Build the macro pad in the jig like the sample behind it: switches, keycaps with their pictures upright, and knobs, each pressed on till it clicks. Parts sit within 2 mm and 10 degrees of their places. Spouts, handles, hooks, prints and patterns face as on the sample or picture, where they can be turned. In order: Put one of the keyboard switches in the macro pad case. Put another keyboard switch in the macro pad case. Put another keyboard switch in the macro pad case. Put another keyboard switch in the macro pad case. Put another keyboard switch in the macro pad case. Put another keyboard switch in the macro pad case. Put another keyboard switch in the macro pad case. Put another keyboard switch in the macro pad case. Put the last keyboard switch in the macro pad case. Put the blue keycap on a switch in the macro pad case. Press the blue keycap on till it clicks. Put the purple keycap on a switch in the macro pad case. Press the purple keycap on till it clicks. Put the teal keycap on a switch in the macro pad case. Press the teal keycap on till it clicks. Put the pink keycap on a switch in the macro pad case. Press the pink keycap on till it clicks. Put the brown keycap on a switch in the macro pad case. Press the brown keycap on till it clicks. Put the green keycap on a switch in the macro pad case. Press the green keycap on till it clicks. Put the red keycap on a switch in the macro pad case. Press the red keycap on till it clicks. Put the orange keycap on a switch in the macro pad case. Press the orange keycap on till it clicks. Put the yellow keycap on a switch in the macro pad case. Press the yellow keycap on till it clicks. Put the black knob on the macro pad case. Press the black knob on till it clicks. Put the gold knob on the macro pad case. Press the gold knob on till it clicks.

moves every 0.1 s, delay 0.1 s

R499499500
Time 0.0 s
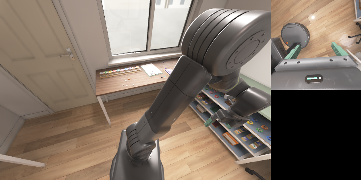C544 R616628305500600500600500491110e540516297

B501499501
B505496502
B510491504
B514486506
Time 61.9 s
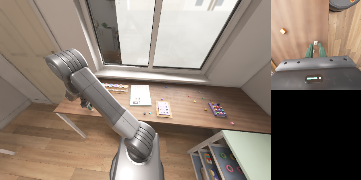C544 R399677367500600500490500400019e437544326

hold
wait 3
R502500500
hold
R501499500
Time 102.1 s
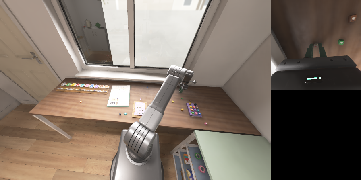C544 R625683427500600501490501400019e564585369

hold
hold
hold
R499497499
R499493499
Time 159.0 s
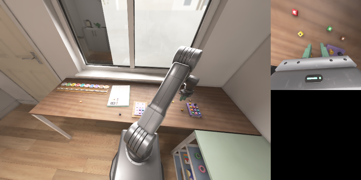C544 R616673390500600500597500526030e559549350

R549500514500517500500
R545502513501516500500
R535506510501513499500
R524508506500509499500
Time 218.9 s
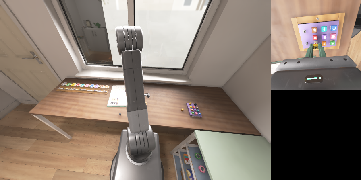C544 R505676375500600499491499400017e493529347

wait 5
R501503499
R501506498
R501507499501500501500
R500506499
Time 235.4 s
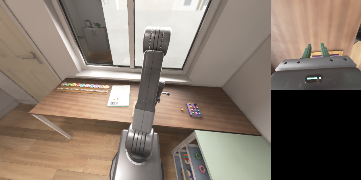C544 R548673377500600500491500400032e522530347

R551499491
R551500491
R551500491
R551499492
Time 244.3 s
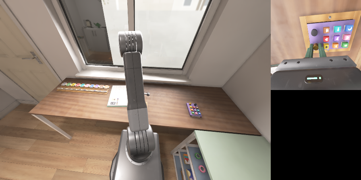C544 R506680384500600500491500400017e494535354

R500502499500500500510
R500502499500500500507
hold
hold
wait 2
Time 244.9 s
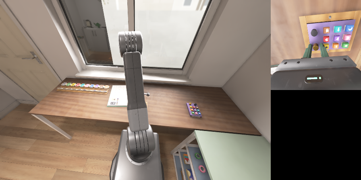C544 R506681383500600500491500400024e494535354

R501494499
R501486499
R500484499
R501488499
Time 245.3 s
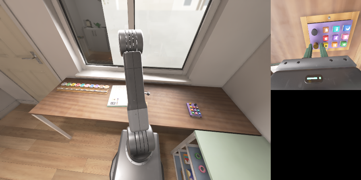C544 R506677383500600500491500400024e494533352

R501493499
hold
hold
R500500499500500500475
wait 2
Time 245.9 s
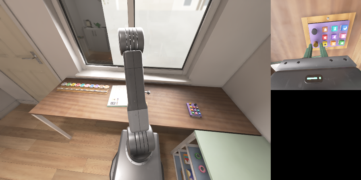C544 R506675383500600500491500400024e495531349

hold
hold
hold
hold
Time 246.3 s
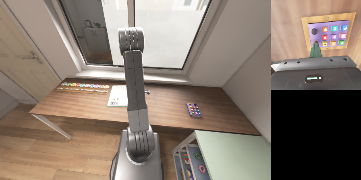C544 R506675383500600500491500400000e495531349

R501503499
R501507499
R500509500
R500512500
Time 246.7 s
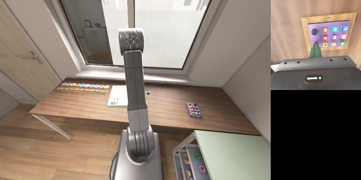C544 R506676383500600500491500400000e495532350

R500514500
hold
R500508500
R500503500
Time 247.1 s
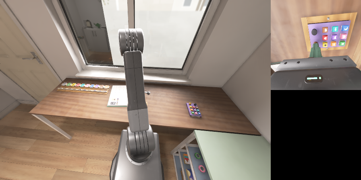C543 R506676384500600501491501400000e495532351

R500501499
hold
hold
R500497500
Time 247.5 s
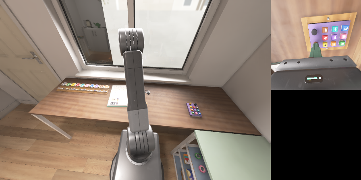C544 R506676383500600500491500400000e495532350

R500492499500500500540
R500483498500500500540
R500474496500500500540
R501468491500500500540
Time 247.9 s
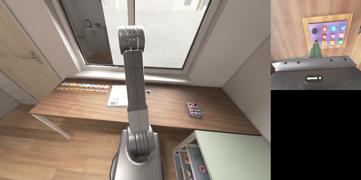C544 R506671383500600500491500400001e495529346

R502466485500500500540
R502469479500500500540
R502475477500500500538
R502483480
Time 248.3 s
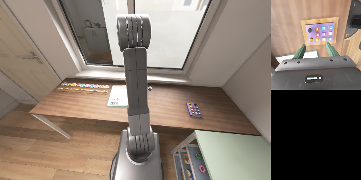C544 R507657376500600500491500400083e498520331

R501491485
R501497492
hold
R500500500
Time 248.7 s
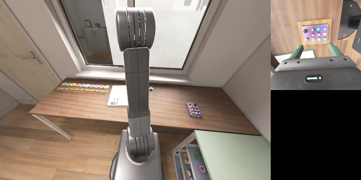C544 R507653371500600500491500400090e499516322

hold
hold
hold
hold
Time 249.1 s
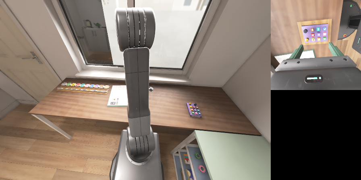C544 R507653371500600500491500400090e499516323

hold
hold
hold
hold
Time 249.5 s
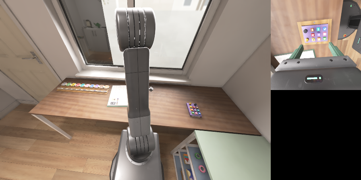C544 R507654371500600500491500400090e499516323

done
